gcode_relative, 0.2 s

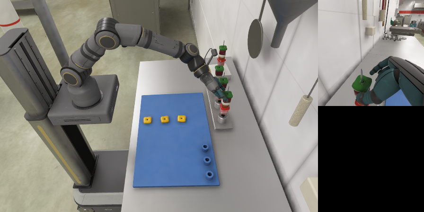R 674 -111 181, 68 0 -73, 0 -100 0, 34, tips 13 7 104, 12 71 105, 6 36 60. Base. Camera 463 -767 794, -6 70 -71, 100 1 -7

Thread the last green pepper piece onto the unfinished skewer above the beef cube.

G91 G1 X-27.5 Y0.6 Z25.2 A0.0 B0.0 C0.0 S35.0
